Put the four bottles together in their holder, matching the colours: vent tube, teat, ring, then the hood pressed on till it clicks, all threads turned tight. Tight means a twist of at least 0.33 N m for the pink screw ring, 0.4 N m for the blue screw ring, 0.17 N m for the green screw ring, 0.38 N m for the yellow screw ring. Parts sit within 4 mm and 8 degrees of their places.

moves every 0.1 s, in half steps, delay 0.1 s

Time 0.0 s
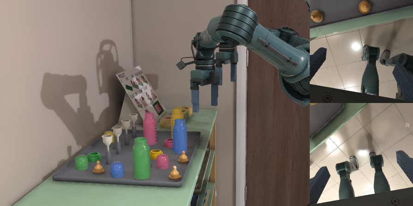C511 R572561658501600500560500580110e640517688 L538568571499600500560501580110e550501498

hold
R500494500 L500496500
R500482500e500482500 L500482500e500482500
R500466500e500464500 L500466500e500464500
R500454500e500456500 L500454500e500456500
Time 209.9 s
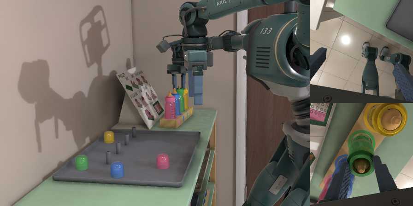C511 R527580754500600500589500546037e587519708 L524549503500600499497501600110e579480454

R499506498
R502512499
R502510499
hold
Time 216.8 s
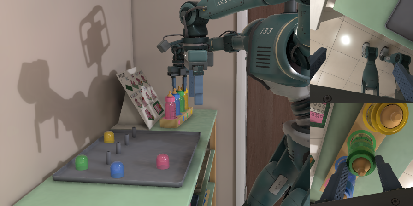C511 R528583753499600501591500541045e587520708 L524549503500600500497500600110e579480454

R498514501497548499484
R498516501497594499500
R500518500500610500500
R500518500500614500500
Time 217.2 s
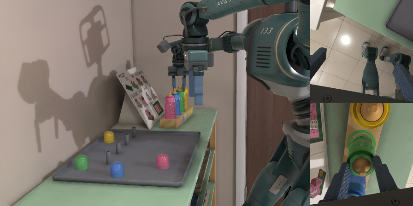C511 R528583753500600500600500498038e586521707 L524549503500600500497500600110e579480454

R499520503498612501500
R498520501498614501500
R498522501498612501500
R498522501498612501500
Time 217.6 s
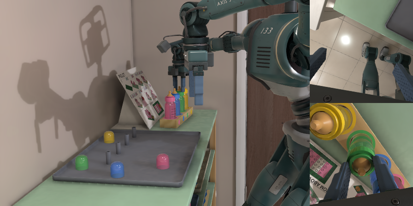C511 R528583753500600501566500425037e587521707 L524549503500600500497500600110e579480454

R498524501498614501500
R498526501500614500500
R498526501500612500500
R499528503497612499500
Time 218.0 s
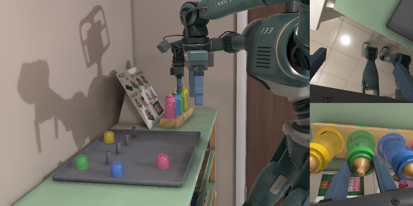C511 R528583753500600501488501401037e587521708 L524549503500600500497500600110e579480454

R499528503497612499500
R500530500497614499500
R500530500498612501500
R498532501497612499500e498498501
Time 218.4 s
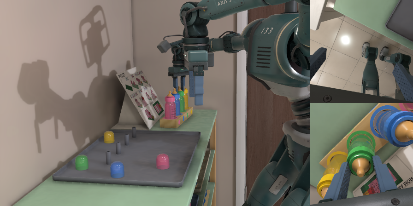C511 R528584753499600501418500442037e587521707 L524549502500600500497500600110e579480454

R498532501497606499500
R498532501497602499500
R498532501498600501500
R498532501498600501500
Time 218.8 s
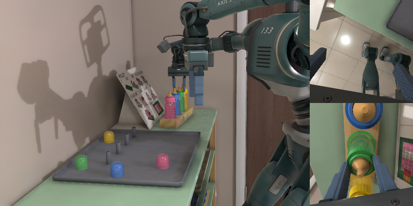C511 R528584753500600501401500517037e586521707 L524549502500600500497500600110e579480454

R499532503498600501500
R498532501498598501500
R497532499500576500500
R497530497502550499500
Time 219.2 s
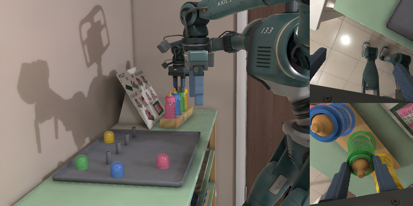C511 R528584753500600501436499577037e586521707 L524549502500600500497500600110e579480454

R496530495504542499500
R497506503500500500500
hold
R500508504
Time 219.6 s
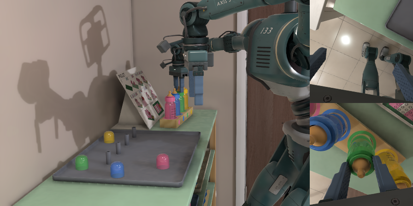C511 R527584753501600502446499584037e587521708 L524549503500600499497501600110e579480454

hold
hold
hold
R501520502500504500500
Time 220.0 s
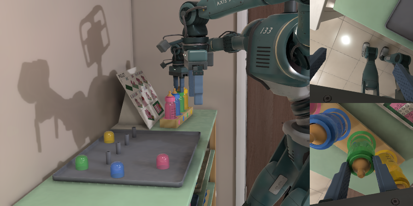C511 R527584753500600502445499584037e587521708 L524548503500600499497501600110e579480454

R500530500500508500500
R498530501501512497500
R499532503499514498500
R499532503
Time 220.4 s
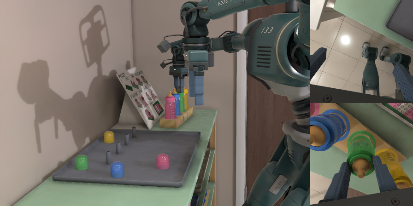C511 R527584753501600502450499587037e587521707 L524549502500600500497500600110e579480454

R498532501500506500500
hold
R499532503499502498500
hold
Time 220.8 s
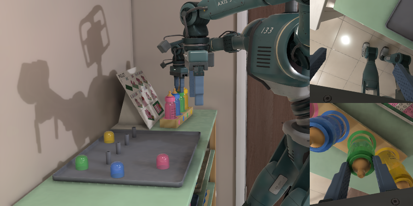C511 R528584753500600502453499588037e587521708 L524549502500600500497500600110e579480454

hold
R499522503
R499514503497500499500
R499508503
R498502501498494501510
